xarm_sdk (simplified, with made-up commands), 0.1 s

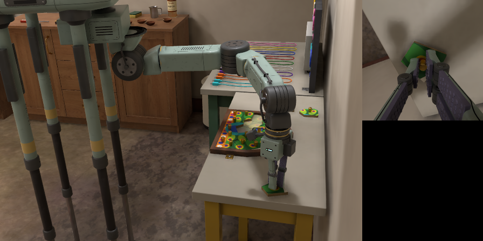R 652 -429 30, 0 0 -100, 59 81 0, 10. Base. Camera 447 -1404 707, -4 90 -44, 100 2 -5
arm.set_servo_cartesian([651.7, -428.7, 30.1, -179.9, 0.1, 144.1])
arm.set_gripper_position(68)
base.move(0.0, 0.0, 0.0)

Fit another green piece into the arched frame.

arm.set_servo_cartesian([651.9, -427.7, 49.1, -179.9, 0.0, 144.1])
arm.set_gripper_position(0)
